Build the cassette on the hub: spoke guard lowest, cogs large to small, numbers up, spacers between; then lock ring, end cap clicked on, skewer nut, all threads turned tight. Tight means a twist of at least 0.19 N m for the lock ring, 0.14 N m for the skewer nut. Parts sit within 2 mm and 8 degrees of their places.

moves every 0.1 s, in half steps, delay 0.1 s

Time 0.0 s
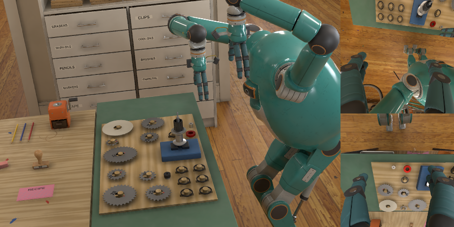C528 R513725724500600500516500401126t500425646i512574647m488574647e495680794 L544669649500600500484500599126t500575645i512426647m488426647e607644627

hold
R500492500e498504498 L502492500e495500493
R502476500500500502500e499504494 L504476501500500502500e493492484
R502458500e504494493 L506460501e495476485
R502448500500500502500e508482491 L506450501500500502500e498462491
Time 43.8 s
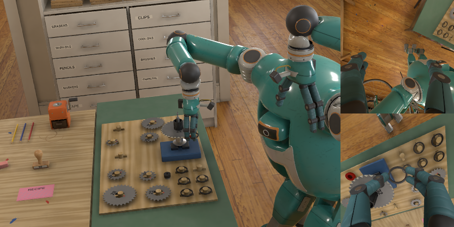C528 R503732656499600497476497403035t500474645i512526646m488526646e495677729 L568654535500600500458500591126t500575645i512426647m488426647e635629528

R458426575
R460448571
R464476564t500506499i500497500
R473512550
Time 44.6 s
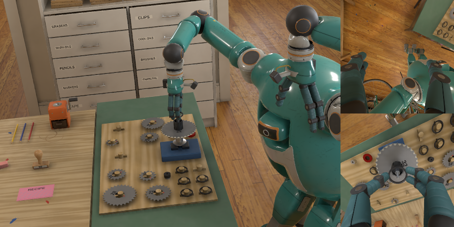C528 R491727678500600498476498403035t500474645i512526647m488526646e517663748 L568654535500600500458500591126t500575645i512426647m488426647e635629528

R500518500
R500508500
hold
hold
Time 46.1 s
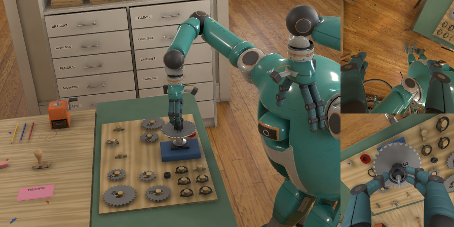C528 R491731678499600498476497403035t500474645i512526647m488526646e517664748 L568654535500600500458500591126t500575645i512426647m488426647e635629528

R501502496
R502500498
R502500502
hold
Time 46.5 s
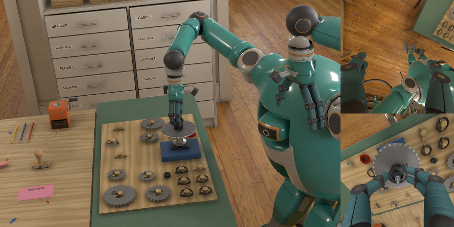C528 R491732677499600498476498403035t500474645i512526647m488526646e516665748 L568654535500600500458500591126t500575645i512426647m488426647e635629528

R498502502
hold
R498502498
R500500498
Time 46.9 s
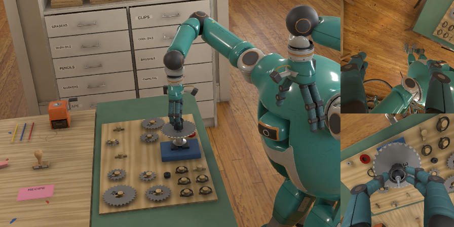C528 R491732678500600498476498403035t500474645i512526647m488526646e517665748 L568654535500600500458500591126t500575645i512426647m488426647e635629528

R502500500
R502502500
R500506500
R500508500
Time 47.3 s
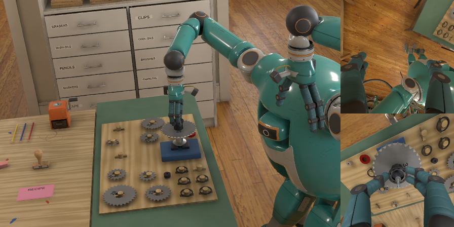C528 R491732677499600498476498403035t500474645i512526647m488526646e517665748 L568654535500600500458500591126t500575645i512426647m488426647e635629528

R500512500
R500514500
R500516500
R500516500
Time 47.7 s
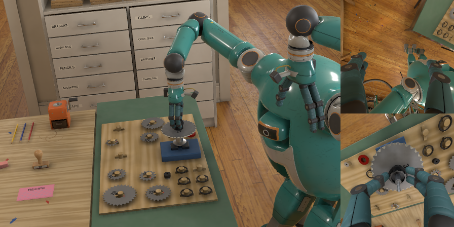C528 R491735677499600498476498403035t500474645i512526647m488526646e516665748 L568654535500600500458500591126t500575645i512426647m488426647e635629528

R500514500
R500510500t500505499i500498500m500496499
Rt500502500i500499500m500499500
R500502500t500499500i500501500m500501500
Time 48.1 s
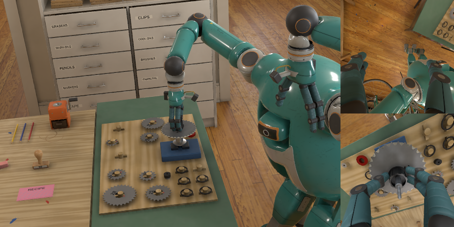C528 R491737678499600498476498403035t500474645i512526647m488527646e516666748 L568654535500600500458500591126t500575645i512426647m488426647e635629528

Rt500498500i500502500m500502500
Rt500496500i500503500m500503500
Ri500503500
hold
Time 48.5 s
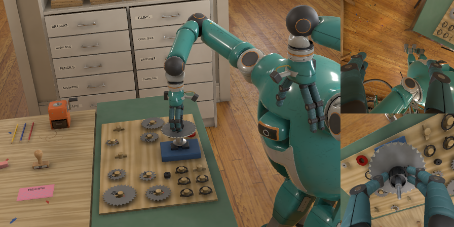C528 R491738677499600498476498403039t500473645i512529647m488529647e515666748 L568654535500600500458500591126t500575645i512426647m488426647e635629528

Rt500497500
hold
R500500500t500497501
R500498500
hold
Rt500499500
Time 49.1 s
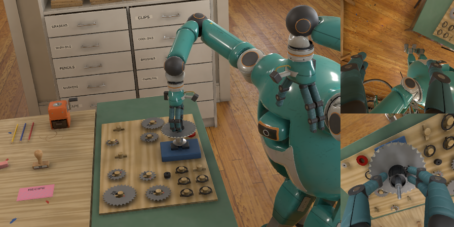C528 R491737677500600498476498403044t500469645i512530647m488530647e515666748 L568654535500600500458500591126t500575645i512426647m488426647e635629528

hold
hold
R500482500t500492500i500508500m500508500
R500462500500502500500t500484500i500516500m500516500
R498434498500512500500t500477500i500524500m500524500
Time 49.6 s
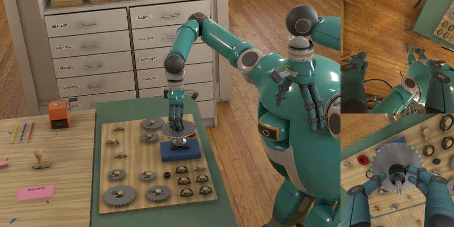C528 R491735677499600498476497403052t500465646i512534647m488534647e516666748 L568654535500600500458500591126t500575645i512426647m488426647e635629528

R495418495500520500500t500475500i500527500m500527500
R480426477500526500500t500479500i500524499m500524499
R464446456500532498500t500486500e443516459
R443474429500538498500t500490499
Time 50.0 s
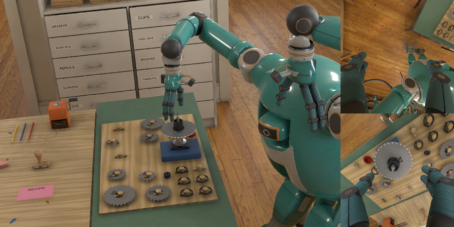C528 R488719674499600497460497409110t500437646i512563647m488563647e515664747 L568654535500600500458500591126t500575645i512426647m488426647e635629528

R427500409502544500500m500503500
R422528404502546500500
R424542406500546500500t500499500
R427554411500546502500t500501500
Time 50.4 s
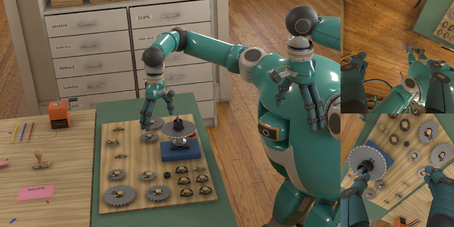C528 R472720655499600499432498427121t500430645i512568647m488569646e495673729 L568654535500600500458500591126t500575645i512426647m488426647e635629529

R428560413502546502500
R430564414500546502500e464534407
R430568414500546502500e473532404
R431572418500546502500
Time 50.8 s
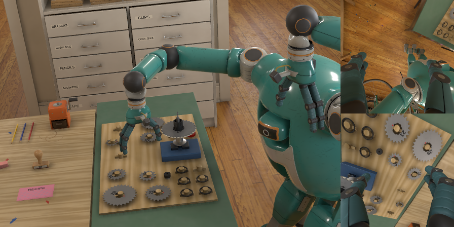C528 R456733635500600499411499455120t500431645i512568647m488568647e485682707 L568654535500600500458500591126t500575645i512426647m488426647e635629529

R433574421499546504500
R436578423499544504500
R441580430500540502500
R457570450500528502500
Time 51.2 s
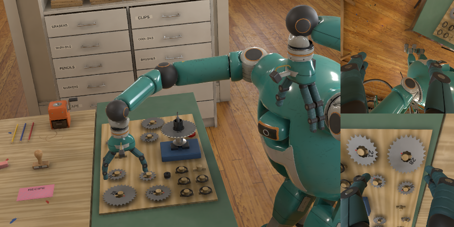C528 R442749618500600500401500488120t500431645i512568647m488568647e482690684 L568654535500600500458500591126t500575645i512426647m488426647e635629529

R473558472499514504500
R486540489
R494524499
hold
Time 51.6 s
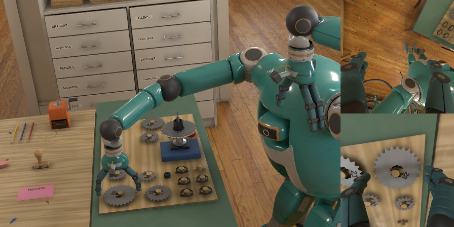C528 R437760612499600500400499498120t500431645i512568647m488568647e484697670 L568654535500600500458500591126t500575645i512426647m488426647e635629529

hold
hold
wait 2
R500504500
R500508500500498500500
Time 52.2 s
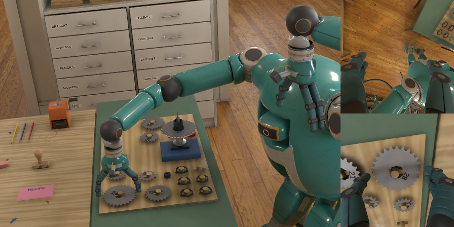C528 R437761612498600500400498498120t500431645i512568647m488568647e484697670 L568654535500600500458500591126t500575645i512426647m488426647e635629529

R500510500
R500510500
R500510500
R500510500
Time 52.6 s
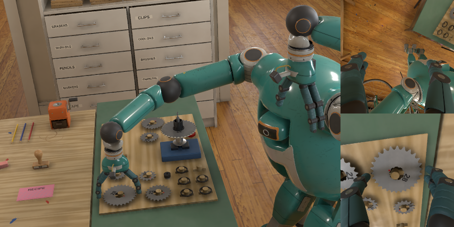C528 R437763612499600500400499497120t500431645i512568647m488568647e484698670 L568654535500600500458500591126t500575645i512426647m488426647e635629528

R500510500
R500510500
R500510500
hold
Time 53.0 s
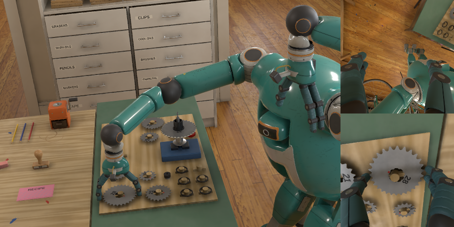C528 R437765612498600500400498497120t500431645i512568647m488568647e484700670 L568654535500600500458500591126t500575645i512426647m488426647e635629528

R500500500
hold
hold
Rt500500501
R502500500
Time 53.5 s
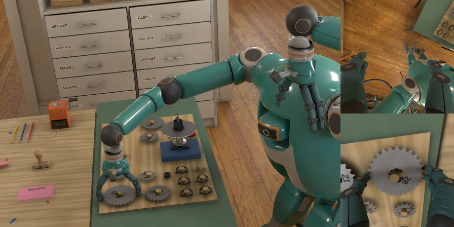C528 R437765612499600500400499497120t500431645i512568647m488568647e484700670 L568654535500600500458500591126t500575645i512426647m488426647e635629528

hold
Rt500502500i500499500m500499500
R500500500t500504501i500497501m500497501
Rt500508502i500494502m500494502
Rt500512502i500491502m500491502
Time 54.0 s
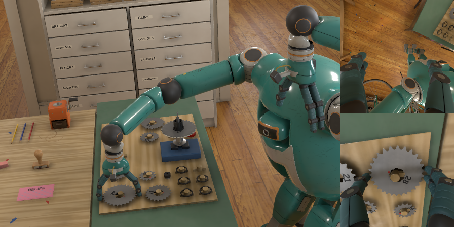C528 R437765612499600500400499497117t500432646i512566647m488567647e484700670 L568654535500600500458500591126t500575645i512426647m488426647e635629529

Rt500511502i500492502m500492502
Rt500509501i500494501m500494501
Rt500508501i500494501
Rt500509501i500493500m500495500
hold
Rt500510501i500492500m500494500
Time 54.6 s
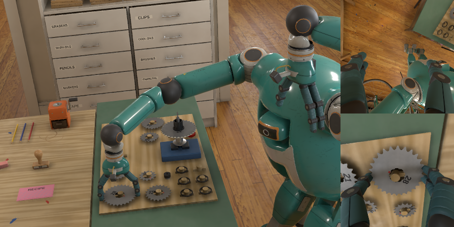C528 R437765612499600500400499497106t500438647i512561648m488561648e484700670 L568654535500600500458500591126t500575645i512426647m488426647e635629528

Rt500511501m500493501
Rt500512501i500491501
Rm500493501
R500494500
R500480500
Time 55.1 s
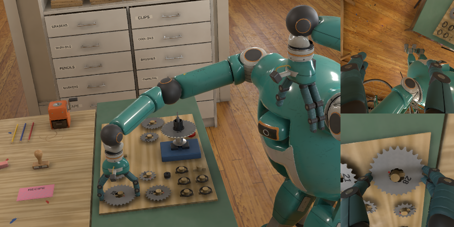C528 R437765612499600500400499497105t500438646i512560647m488560648e484700670 L568654535500600500458500591126t500575645i512426647m488426647e635629529

R502458502500494500500
R511430515500478500500
R526412532500460500500
R544412554500440500500
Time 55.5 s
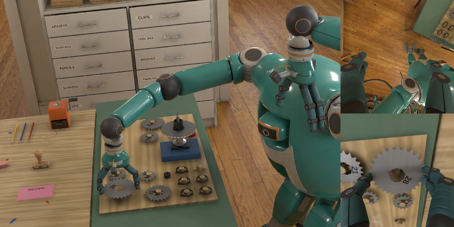C528 R438756614498600500401498490105t500438646i512560647m488560648e483695674 L568654535500600500458500591126t500575645i512426647m488426647e635629529

R559420572500426498500
R567428581500422498500e506458609
R570434586500420498500e514458607
R571440589500420498500e523464605
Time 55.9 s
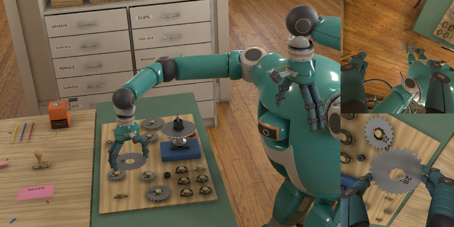C528 R450738628498600499419497442105t500438646i512560647m488560648e482687696 L568654535500600500458500591126t500575645i512426647m488426647e635629528

R573444589501420496500e532466603
R573444589501420496500
R573446591501420496500
R575450591500420498500
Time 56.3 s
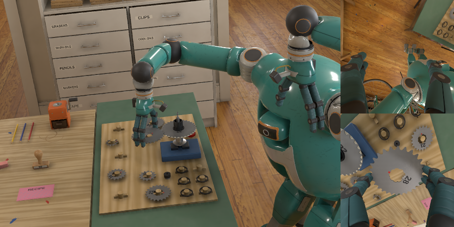C528 R466725648498600498467498406105t500438646i512560647m488560648e489678719 L568654535500600500458500591126t500575645i512426647m488426647e635629528

R575456591500420498500
R573470589500424498500
R567490581500430498500
R550524562500444498500
